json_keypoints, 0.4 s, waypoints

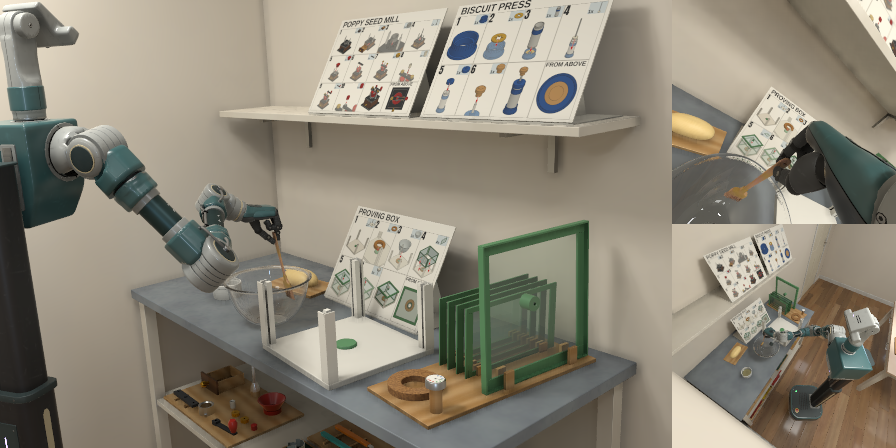R 539 -332 239, 33 -25 -91, 70 -58 42, 0, tips 16 38 124, 18 54 125, 7 45 63, -10 43 56, -22 41 51. Base. Camera -1130 -1194 710, 90 37 -23, 36 -93 -5
{"arm": {"points": [499.3, -301.8, 347.9, 532.2, -326.2, 234.7, 546.2, -337.7, 243.0], "thumb": [16.2, 38.1, 123.9], "index": [17.7, 53.8, 125.4], "middle": [6.5, 44.9, 62.7], "ring": [-10.0, 43.1, 55.8], "little": [-21.6, 41.4, 51.3]}, "base": [0.0, 0.0, 0.000]}

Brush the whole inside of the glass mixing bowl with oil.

{"arm": {"points": [513.6, -313.5, 345.9, 538.7, -332.3, 229.6, 553.5, -344.5, 236.5], "thumb": [18.1, 49.1, 119.8], "index": [18.8, 42.6, 121.1], "middle": [6.5, 44.4, 63.1], "ring": [-10.3, 42.6, 56.0], "little": [-20.9, 40.5, 52.0]}}
